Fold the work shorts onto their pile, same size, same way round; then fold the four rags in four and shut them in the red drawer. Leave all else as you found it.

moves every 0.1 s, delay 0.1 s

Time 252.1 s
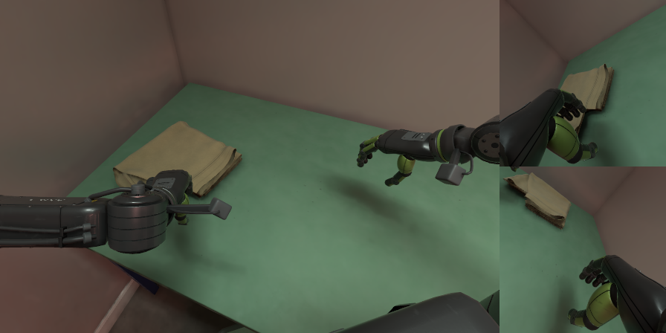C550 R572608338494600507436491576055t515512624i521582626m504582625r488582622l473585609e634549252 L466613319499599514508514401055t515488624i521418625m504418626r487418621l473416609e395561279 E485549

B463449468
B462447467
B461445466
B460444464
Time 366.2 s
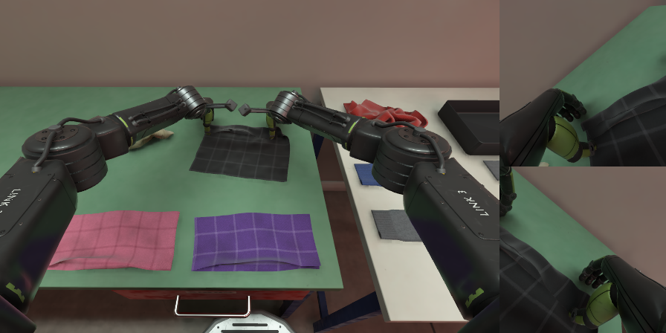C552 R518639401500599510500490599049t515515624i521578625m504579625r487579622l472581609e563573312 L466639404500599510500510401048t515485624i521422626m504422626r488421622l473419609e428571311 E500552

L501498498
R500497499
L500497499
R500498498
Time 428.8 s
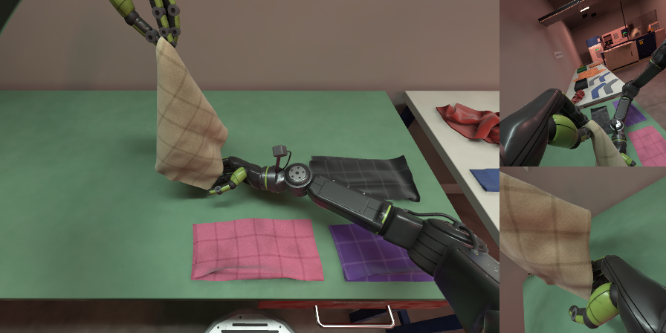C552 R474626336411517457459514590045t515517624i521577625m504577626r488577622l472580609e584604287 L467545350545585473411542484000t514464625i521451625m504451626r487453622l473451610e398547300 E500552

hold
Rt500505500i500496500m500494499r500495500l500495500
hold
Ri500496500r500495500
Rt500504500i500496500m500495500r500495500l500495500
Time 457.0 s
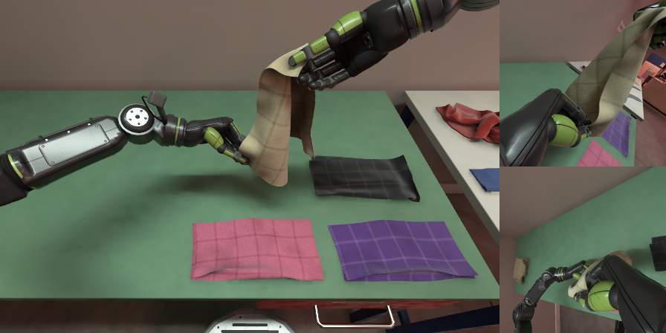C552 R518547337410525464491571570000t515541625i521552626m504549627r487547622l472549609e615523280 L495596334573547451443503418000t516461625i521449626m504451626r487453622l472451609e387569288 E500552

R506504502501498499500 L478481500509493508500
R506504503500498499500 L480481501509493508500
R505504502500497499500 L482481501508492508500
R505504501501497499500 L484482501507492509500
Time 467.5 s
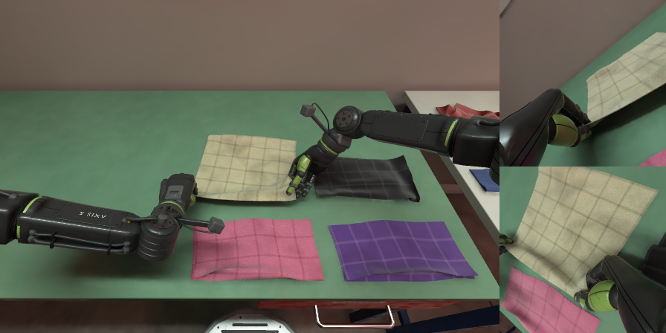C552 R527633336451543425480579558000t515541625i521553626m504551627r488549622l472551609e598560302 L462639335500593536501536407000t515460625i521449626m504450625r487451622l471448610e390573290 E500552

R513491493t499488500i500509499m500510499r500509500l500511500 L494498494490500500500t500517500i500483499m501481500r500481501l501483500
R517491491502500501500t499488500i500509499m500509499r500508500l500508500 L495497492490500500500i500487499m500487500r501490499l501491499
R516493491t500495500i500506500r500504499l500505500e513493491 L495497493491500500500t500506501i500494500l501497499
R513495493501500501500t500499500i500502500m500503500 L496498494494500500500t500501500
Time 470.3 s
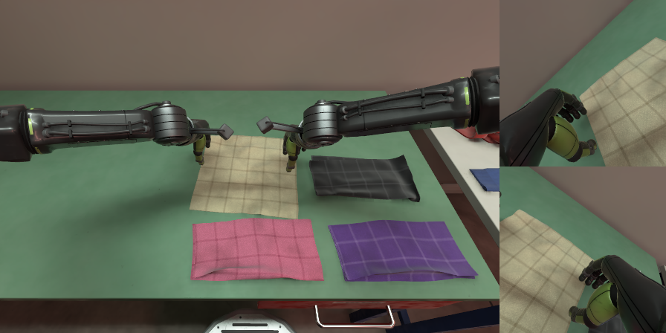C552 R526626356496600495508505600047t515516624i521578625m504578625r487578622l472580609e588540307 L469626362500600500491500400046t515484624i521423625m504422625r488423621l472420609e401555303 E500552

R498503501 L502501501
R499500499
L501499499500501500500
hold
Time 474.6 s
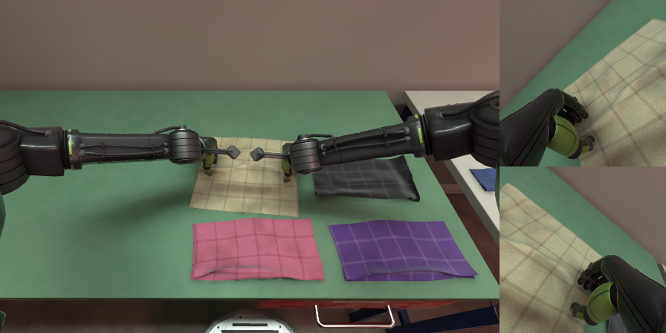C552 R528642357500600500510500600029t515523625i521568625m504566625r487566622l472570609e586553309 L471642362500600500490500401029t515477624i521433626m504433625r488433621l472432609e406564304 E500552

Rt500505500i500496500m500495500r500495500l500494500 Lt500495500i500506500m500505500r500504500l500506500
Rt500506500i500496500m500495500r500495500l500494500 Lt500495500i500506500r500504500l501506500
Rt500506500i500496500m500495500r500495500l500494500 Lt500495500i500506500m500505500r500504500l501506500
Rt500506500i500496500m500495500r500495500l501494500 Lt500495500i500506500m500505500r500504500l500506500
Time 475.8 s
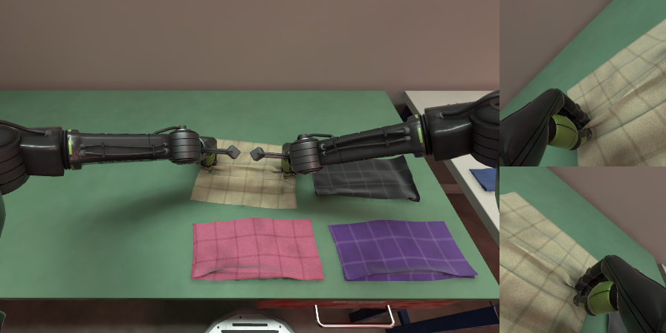C552 R528642358500600500509500600002t514536625i521555626m504550626r487548622l472549610e586553309 L471642362500600500490500401000t514464625i521448626m504450626r488447621l472451609e406564304 E500552

Ri500492498 Lt502488496i499508497m501502498
Rt501511497i500496498m500497498 Lt502487496i500508497m501502498r500503500
Rt502515496i499495498m501495498
Rt502515496i499496498
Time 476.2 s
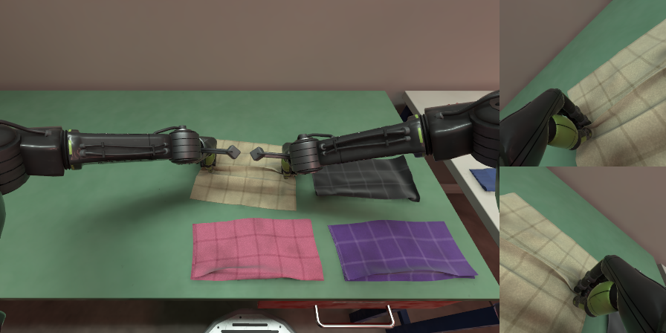C552 R528642358500600500510500600000t514535625i521550626m504549626r487547622l472549610e586553309 L471642362500600500490500401000t514464625i521451625m504450625r488453622l472451609e406564304 E500552

L500501499
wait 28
Rt502518494i499491497m500494497 Lt502483495i498508497m500503499
Rt503521493i499490496m500493497 Lt502479493i498510496m500504498
Rt503522492i499489496
hold
hold
R501496498 L500495499
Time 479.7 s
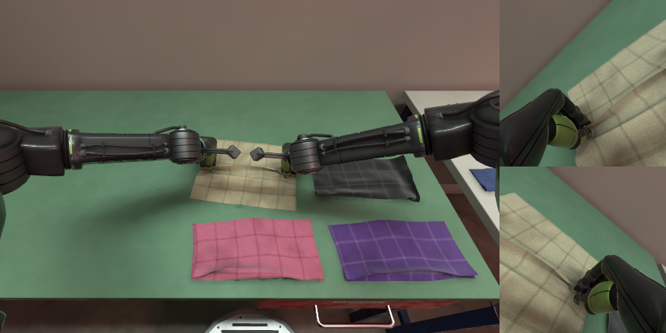C552 R528642358500600500509500600000t514538625i521552626m503549626r487547622l472549610e586553309 L472642362500600500490500401000t514463625i521450625m504451625r488453622l472451609e406564304 E500552

R500489499500500500500 L499488499500499500500
R499480501 L499478500
R499473502501499500500 L500472500500499500500
R499471503500498500500e503480498 L499471501500498500500
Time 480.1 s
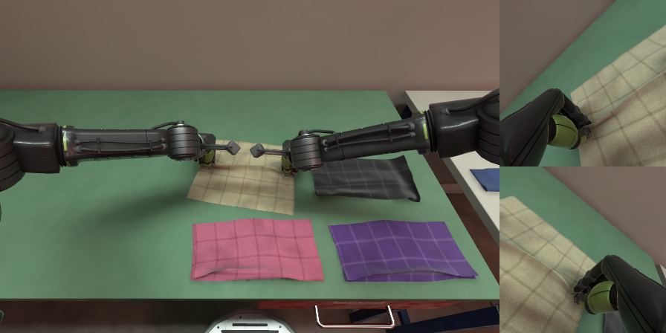C552 R528636358500600500509500600000t514538625i521552626m503549626r487547622l472549610e588549308 L471636362500600500491500400000t514463625i521450625m504451625r488453622l472451609e404560303 E500552

R500472505500498500500e502480498 L499471503
R500472508500498500500e501483498 L499471505500499500500
R499472511500498500500e498484499 L499472507500498500500
R499472513500498500500 L499473508500498500500
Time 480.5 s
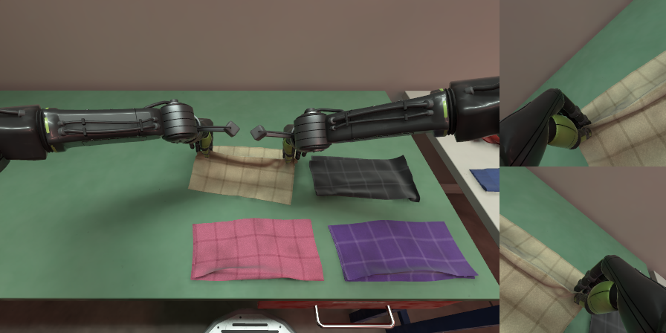C552 R528626360500600500507500600000t514538625i521552626m503549626r487547622l472549610e588543308 L471625364500600500493500400000t514463625i521450625m504451625r488453622l472451609e403555304 E500552

R499473513500498500500 L498473510500498500500e502485503
R499475514e498494500 L498475511e504486502
R498477516500498500500e495492501 L499477512500499500500e506488502
R499480517501498500500e493490501 L498479513501498500500
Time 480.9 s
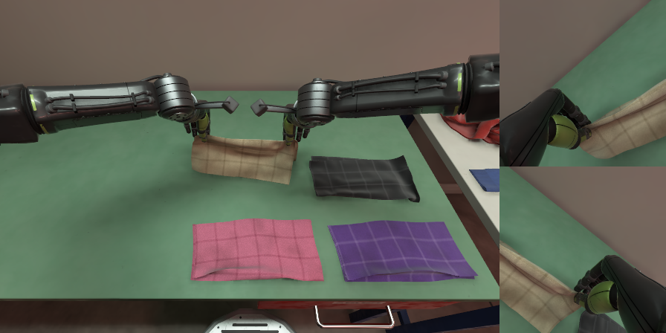C552 R527614368500600500504500600000t515538625i521552626m503549626r487547622l472549610e587536307 L470613369500600500496500400000t514463625i521450625m504451625r488453622l472451609e404548305 E500552

R499479519e492492502 L498479515
R498481521502499500500 L497481518501498500500
R498483523502498500500 L497482521502498500500
R499487524502498500500 L498486522502499500500
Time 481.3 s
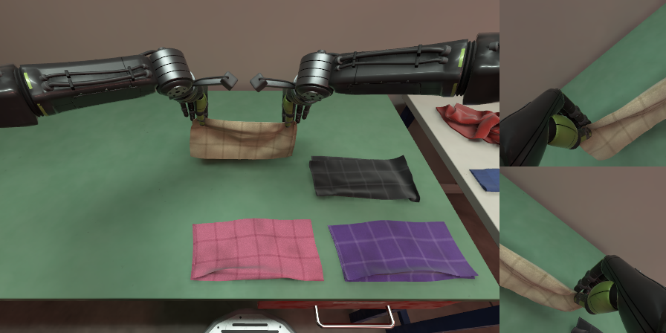C552 R526606376500600501502499600000t515538625i521552626m503549626r487547622l472549610e585534307 L469606376500600501499501400000t514463625i521450625m504451625r488453622l472451609e406546305 E500552

R499491524502499500500 L498491523502499500500
R500500525502499500500 L499500525502499500500
R500508523502499500500 L499508523503499500500
R500513511503500500500 L500513511
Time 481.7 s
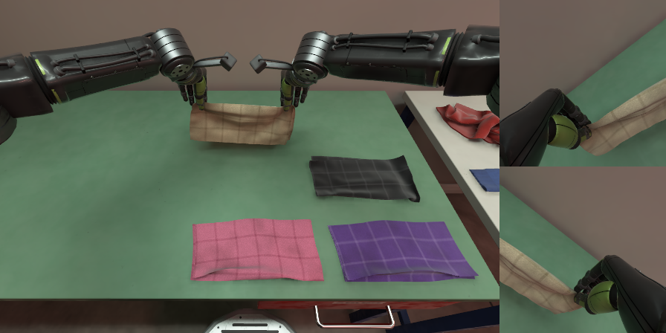C552 R526603387500600503499497600000t515539625i521552626m503549626r487547622l472549610e580536310 L468603387500600503500503400000t514463625i521450625m504451625r488453622l472451609e411546308 E500552

R500514496e499505501 L500514496503500500500
R500514481503500500500e506501498 L500514481503500500500e489504497
R500513472503500500500e510501497 L500514472503500500500
R500514470502500500500 L500514471503500500500
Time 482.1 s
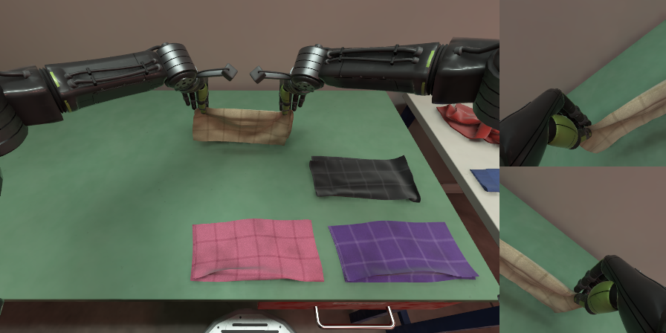C552 R525611385500600508499492600000t515539625i521552626m503549626r487547622l472549610e582538309 L468610385500600507501507400000t514463625i521450625m504451625r488453622l472451609e409549306 E500552

R501515473502500500500 L500516473502500500500
R501515475502500500500 L500515475502500500500
R500515475502500500500 L501514476502500500500
R501514475503501500500 L500515475502500500500
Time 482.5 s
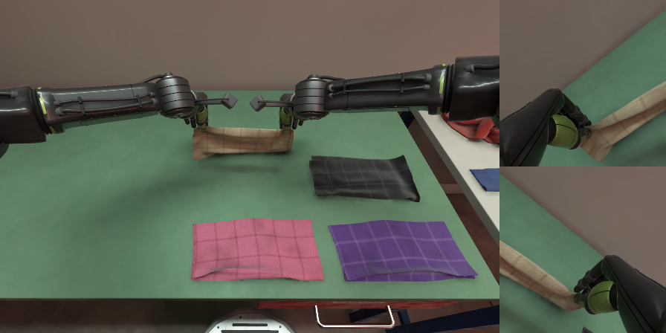C552 R526617374500599511499489599000t515539625i521552626m503549626r487547622l472549610e587541308 L468617374500599511501511401000t514463625i521450625m504451625r488453622l472451609e403553304 E500552

R501515475503500500500e506507498 L501515475503500500500
R501516476504500500500 L500516476504500501500e495510496
R500516476505500500500 L500517477506500501500e496512496
R500517476506500500500 L500518477507500500500e496516495
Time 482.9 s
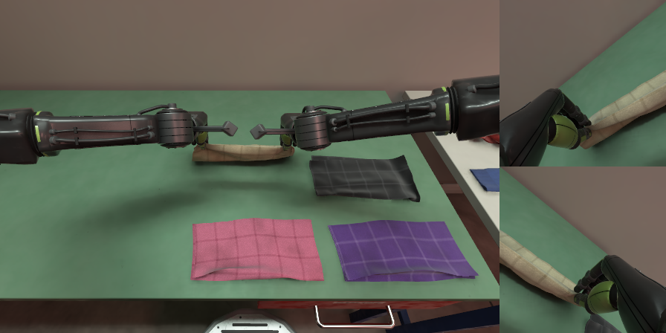C552 R526623365500599516499484599000t515539625i521552626m503549626r487547622l472549610e589544307 L468623365500599516501516401000t514463625i521450625m504451625r488453622l472451609e401556302 E500552

R500518477507500500500 L500518477507500500500e497517495
R500518477507500500500 L500518477507500500500
R500518477508501500500 L500518477508500500500
R501518476509501500500 L500518476509500501500
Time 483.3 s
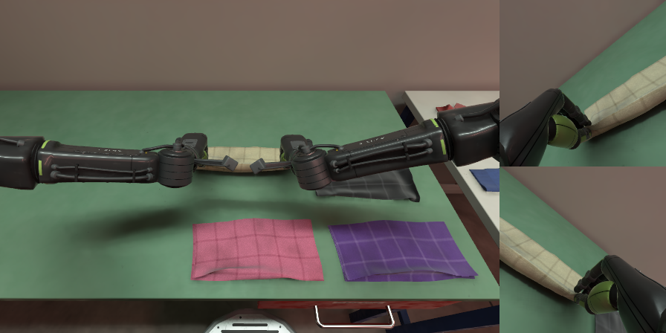C552 R526632355500596527499473596000t515539625i521552626m503549626r487547622l472549610e591555307 L468632355500596527501527404000t514463625i521450625m504451625r488453622l472451609e398566299 E500552

R500517476509500501500 L500517476509500501500
R500513480508500501500 L501513480508500500500
R500509486506500500500 L501509486506500500500
R500504493 L501505492
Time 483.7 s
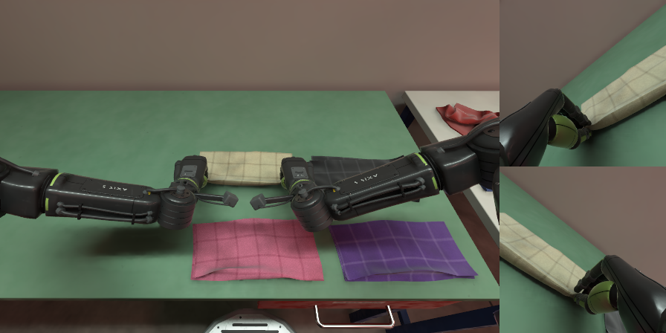C552 R526639346499592539500461592000t515538625i521552626m503549626r487547622l472549610e590565306 L468638346500592539501539408000t514463625i521450625m504451625r488453622l472451609e398574296 E500552

hold
hold
hold
R501499498498500500500t502520493i499490496 L500498499498500500500
R501499497495500500500t502510496i499498499m501501499r499507501l499506501 L500499497495500500500t502489496i500502499m500496500r499492501l498493501e500493503
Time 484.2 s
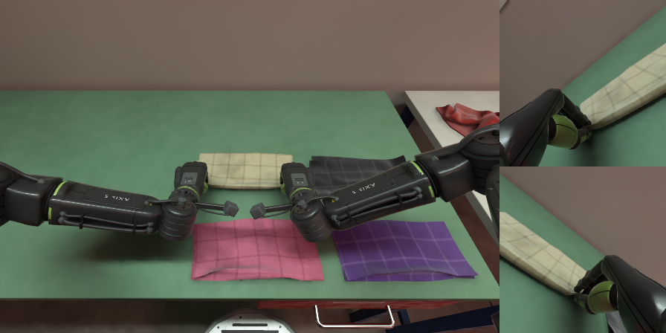C552 R526640345500592540499460592000t515538625i521552626m503549626r487547622l472549610e590565306 L468640345499592540501540408000t514463625i521450625m504451625r488453622l472451609e398575296 E500552

R500499496492500500500t501492499i500513500m500516500r499520502l497518501 L500499496492500500500t502507499i501486501m500483501r499481502l498483502e498490503
R499500494490500500500t500478500i500523500m501525500r498530501l500528500 L501500494490500500500t501520500i500474501m500478501r500472500l499476501e497491502
R500500493489500500500t500475500i500524499m501520499r501521500 L500499493489500500500t501523500i500474499m500477500l502477499e498490502
R500500492489499500500t500483500i500516499m501512499r502509498l502514499 L500500493488500500500t500516500i500483498r501488499l502486498
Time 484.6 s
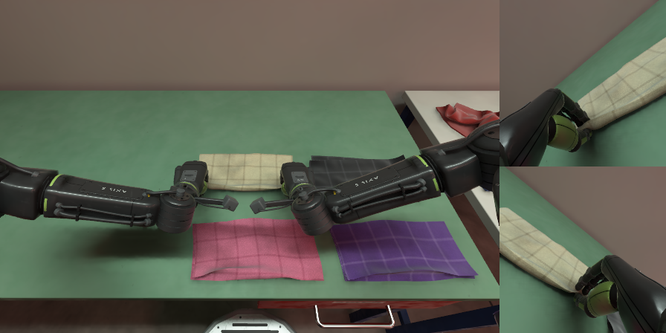C552 R526640344500595530500470595014t515533624i521562626m504562626r486565624l470565611e591562306 L468640343500595530501530405015t515468624i521439627m504437626r487436623l470436611e398572297 E500552

R500499492489499500500m500507499r502504498l502506499 L500499493488500500500i500494499r500494499l502493498
R500499492488500500500t500499500i500501500 L501500491489500499500l501497499
R500499491488500500500 L501499490489500499500r500498500
R500499491489500500500 L500499490488500500500l500499500
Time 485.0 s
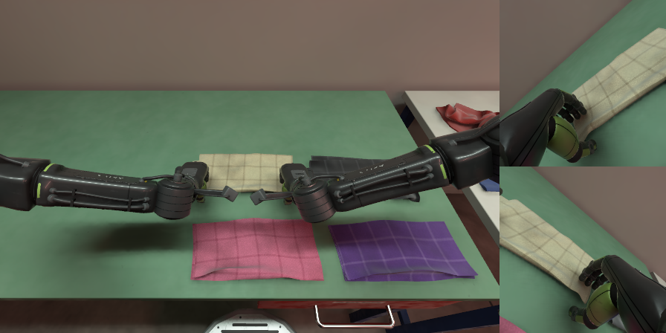C552 R526641340500599513499487599046t515516624i521578625m504577625r488577621l473580610e592558306 L468640340500599513501513401046t515484624i521423625m504423625r487423621l473421609e397568297 E500552

R500500489489500500500 L500499489488500500500
R500500489489500500500 L500500489489500500500e501491503
R501499491491500500500 L500499491491500500500
R501499493494499500500 L500499493494500500500
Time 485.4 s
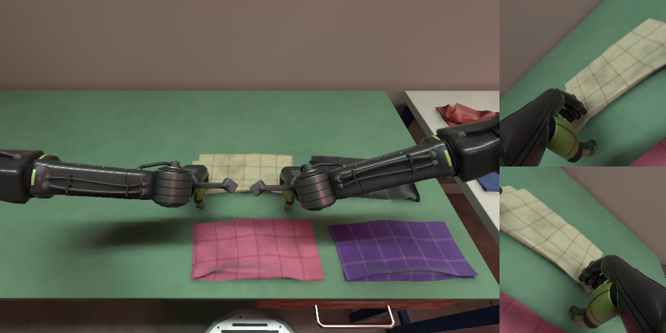C552 R526641334499600494500506600046t515516624i521577625m504578625r488578621l473580609e593555305 L468640334500600494501494400046t515484624i521423625m504423625r487422622l473420609e397564298 E500552

R500499495497499500500 L500499496497500500500
hold
L500499499
hold
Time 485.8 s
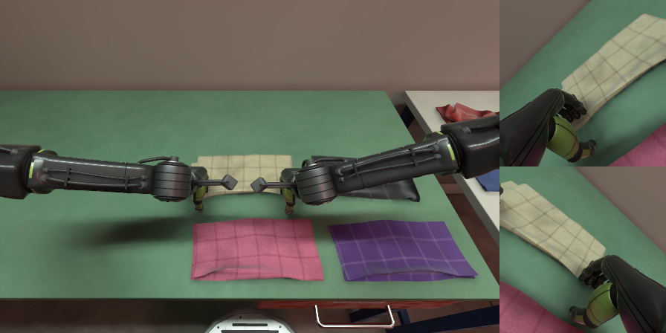C552 R526641333499599490499510599046t515516624i521577625m504578625r488578621l473580609e594554305 L468640333500599490500490401046t515484624i521423625m504423625r487422622l473420609e397564298 E500552

R500498499 L500498498
R501492497 L500492497
R501484495 L500484496
R501476494 L500476493
R502472493e503480497 L499472492
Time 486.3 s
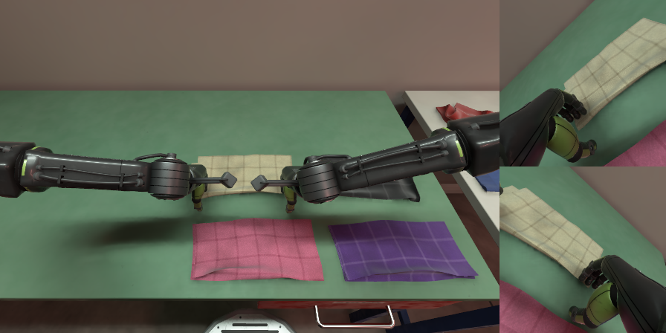C552 R526635331499599490499510599046t515516624i521577625m504578625r488578621l473580609e595551304 L468634331500599490501490401046t515484624i521423625m504423625r487422622l473420609e395561297 E500552

R505471494500500499500 L494471493
R509472494 L487472494
R513474495 L480475494
R516476496 L476476495
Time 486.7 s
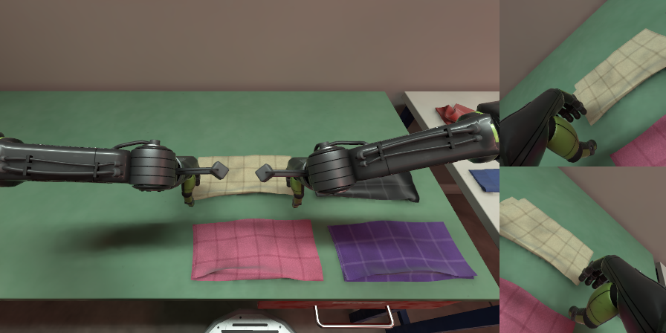C552 R529625329500599490499510599046t515516624i521577625m504578625r488578621l473580609e598545302 L464625329500600490500490400046t515484624i521423625m504423625r487422622l473420609e391557295 E500552

R515482497 L477481496
R512488497 L481487497e485490484
R507493499e505494494 L490493499
R503497500 L497497500
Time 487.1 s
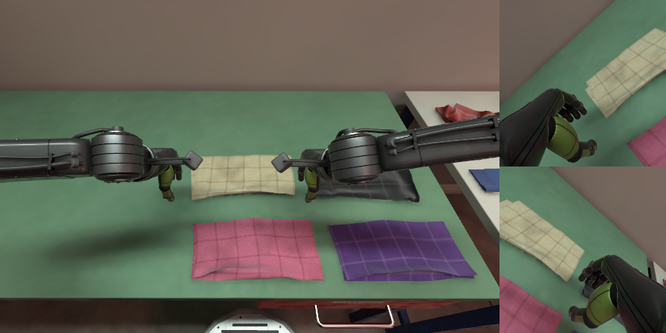C552 R534618328500599490499510599046t515516624i521577625m504578625r488578621l473580609e605540297 L455617328500600490500490400046t515484624i521423625m504423625r487422622l473420609e383551286 E500552

hold
hold
hold
B493499500
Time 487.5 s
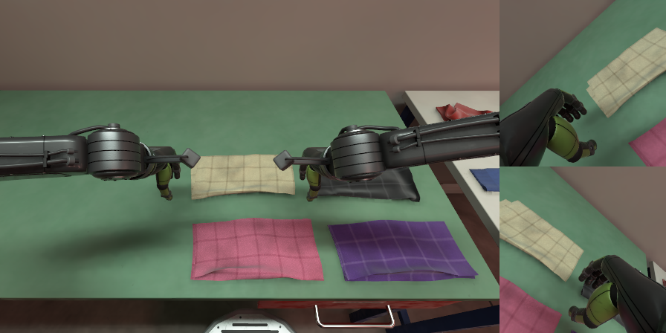C552 R535617328500599490499510599046t515516624i521577625m504578625r488578621l473580609e605539296 L455617328500599490500490401046t515484624i521423625m504423625r487422622l473420609e382550285 E500552

B482496500
B470493501
B459491501
L502497495 B449489501
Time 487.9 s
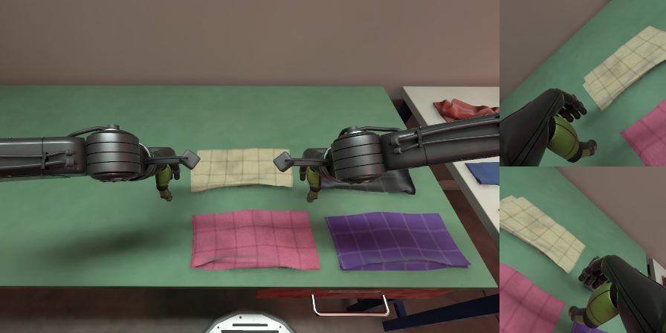C552 R535617327500599489499511599046t515516624i521577625m504578625r488578621l473580609e606538296 L455617327500599490500490401046t515484624i521423625m504423625r487422622l473420609e382550286 E500552

L501498497500500500500 B443488501
B440487501
B439486501
B441487501
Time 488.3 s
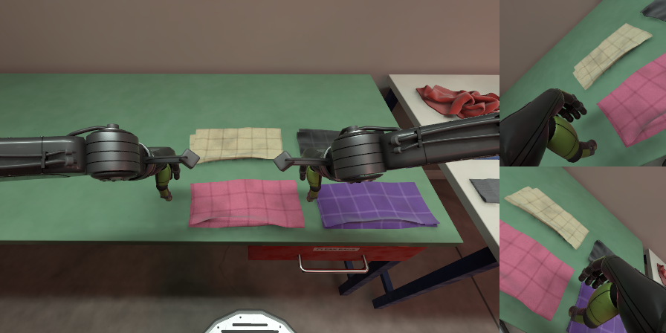C552 R535617328500599490499510599046t515516624i521577625m504578625r488578621l473580609e605539300 L455617328500599490500490401046t515484624i521423625m504423625r487422622l473420609e381550289 E500552

B445488501
B453490501
B462492501
B473494501
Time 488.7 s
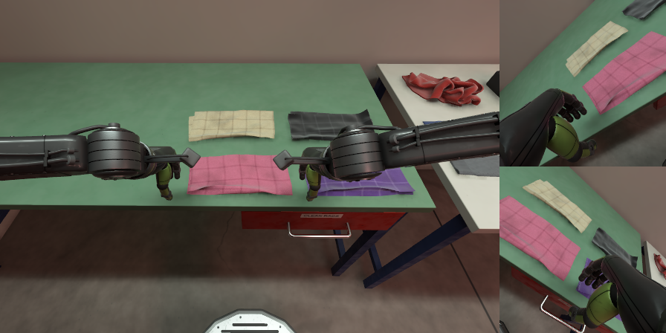C552 R534617329500599490499510599046t515516624i521577625m504578625r488578621l473580609e605539298 L455616329500600490500490400046t515484624i521423625m504423625r487422622l473420609e382551287 E500552

B486497500
hold
hold
hold
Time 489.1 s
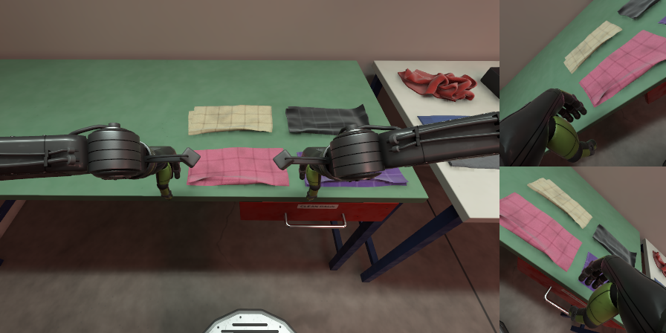C552 R534617329500599490499510599046t515516624i521577625m504578625r488578621l473580609e605539297 L455617329500599490501490401046t515484624i521423625m504423625r487422622l473420609e382551287 E500552

hold
hold
hold
hold
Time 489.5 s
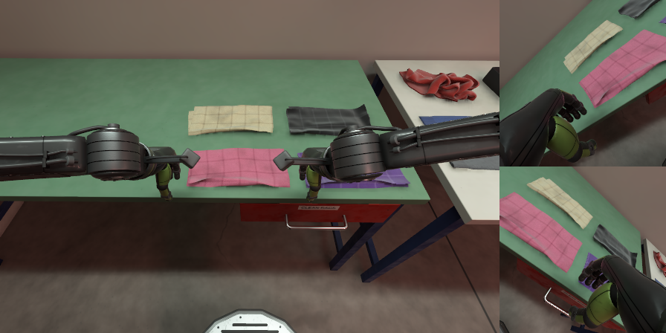C552 R535617328500599490499510599046t515516624i521577625m504578625r488578621l473580609e605539296 L455617328500599490500490401046t515484624i521423625m504423625r487422622l473420609e382550285 E500552

hold
E499501
L500499499 E486511
E469527
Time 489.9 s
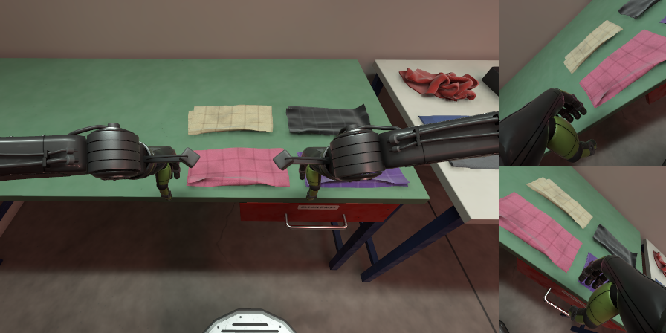C553 R533617329500599489498511599046t515516624i521577625m504578625r488578621l473580609e605538298 L453617328500599490502490401046t515484624i521423625m504423625r487422622l473420609e382550284 E499552

E458536
E465530
hold
hold
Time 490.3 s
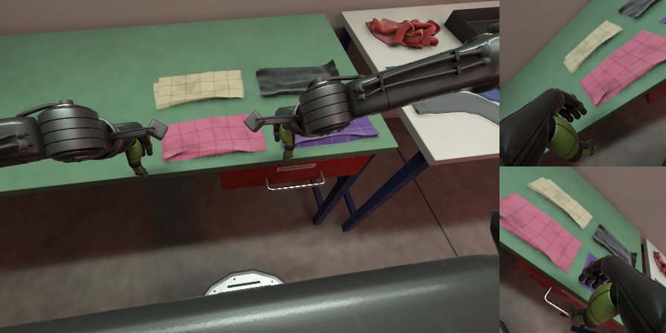C560 R519615335502599490483510598046t515516624i521577625m504578625r488578621l473580609e594536315 L440614322502599490517490402046t515484624i521423625m504423625r487422622l473420609e375548268 E491560

hold
hold
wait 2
R509503496503500500500t500505500i500497500m500497500r500497500l500498500
R518509493506500501500t500506500i500495500m500495500r500495500l500496500
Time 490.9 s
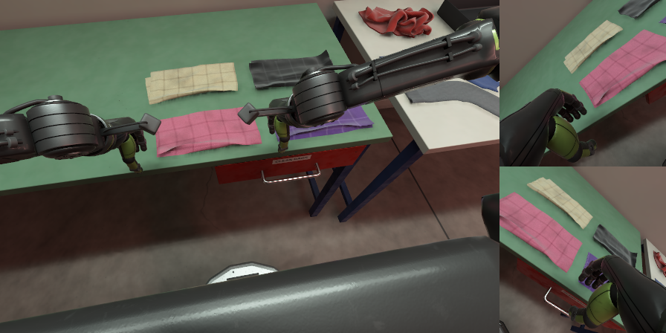C560 R518615335502599490482510598046t515516624i521577625m504578625r488578621l473580609e593536316 L439614321502599490517490402046t515484624i521423625m504423625r487422622l473420609e375548267 E490560

R527517491509501502500t500506500i500495500
R531522490511501502500t500504500i500496500m500495500r500496500l500496500
R529526491511501502500t500506499m500499500l500496500e527532480
R523528494512501502500t500501500m500498500e522536480
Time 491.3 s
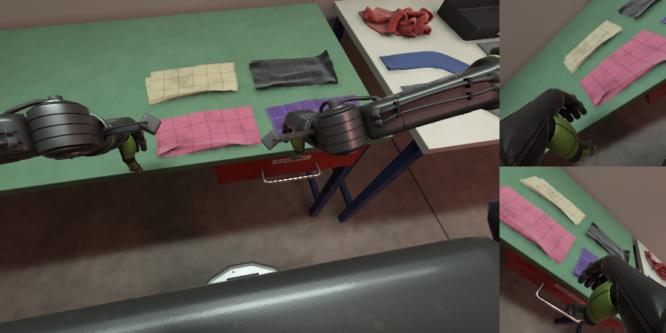C560 R529623332499600504483496598034t515523624i521571625m504572625r488572621l473575609e605547308 L439614321502599490517490402046t515484624i521423625m504423625r487422622l473420609e375548267 E490560

R516531497511500502500t500505499i500497500e514537483
R510532500511500502500t500498500i500499500e508533488
R507536501510500502500e500533492
R505537501509500502500i500501500e498534492
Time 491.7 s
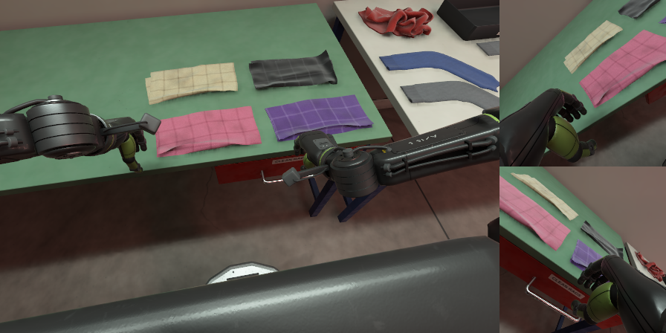C560 R535635332497598518483481597029t515526624i521569625m504571625r488571621l473573609e609559303 L439614321502599490517490402046t515484624i521423625m504423625r487422622l473420609e375548267 E490560

R503531500508500501500
R501522500506500501500
R500511500
R500503500501500500500
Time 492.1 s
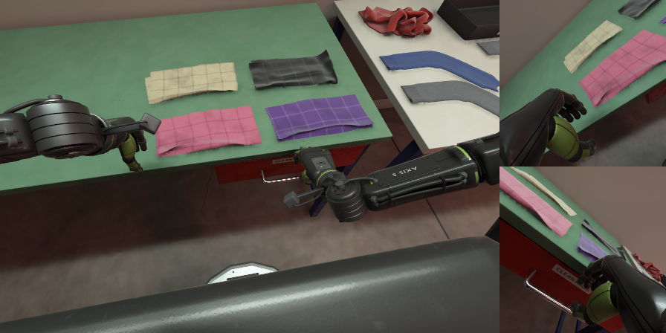C560 R536649333495595530484470594032t515523624i521570625m504570625r488571621l473573609e608571300 L439614321502599490517490402046t515484624i521423625m504423625r487422622l473420609e375548267 E490560

hold
hold
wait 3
R499499500
hold
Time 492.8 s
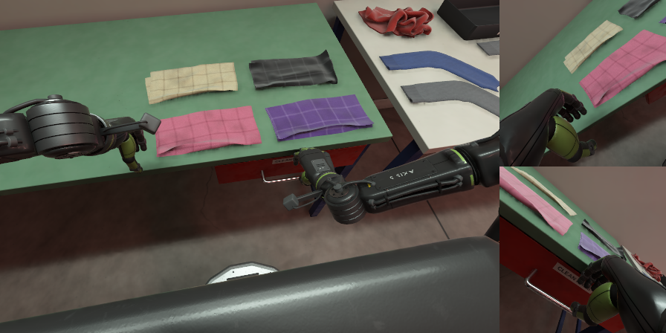C560 R536650333495595530484469594032t515523624i521570625m504570625r488571621l473573609e608572301 L439614321502599490517490402046t515484624i521423625m504423625r487422622l473420609e375548267 E490560

hold
hold
R500503500
R500509500
R500515501
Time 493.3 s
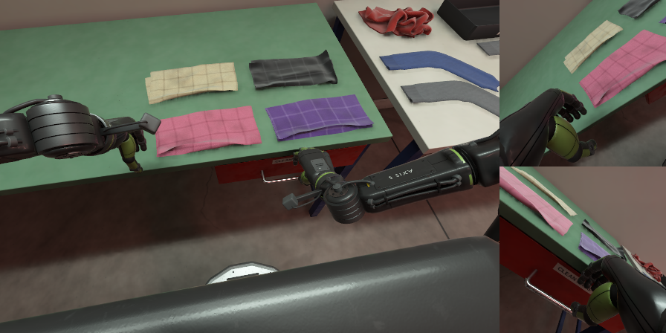C560 R536651333495595530484469594032t515523624i521570625m504570625r488571621l473573609e607573301 L439614321502599490517490402046t515484624i521423625m504423625r487422622l473420609e375548267 E490560

R500519502
R499521503
R499521503e490510504
R499520503e489509505
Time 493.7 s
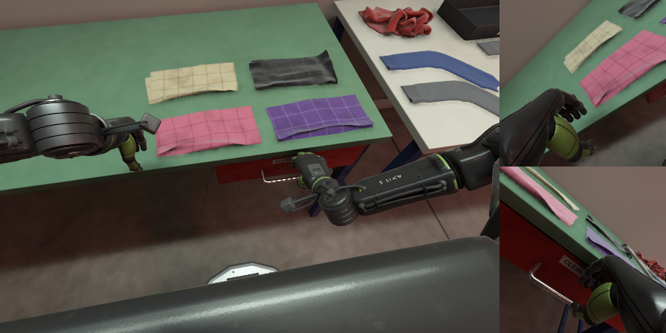C560 R536658334495595530484469594032t515523624i521570625m504570625r488571621l473573609e605576301 L439614321502599490517490402046t515484624i521423625m504423625r487422622l473420609e375548267 E490560

R500520503
R500517502
R500511502
R499505501
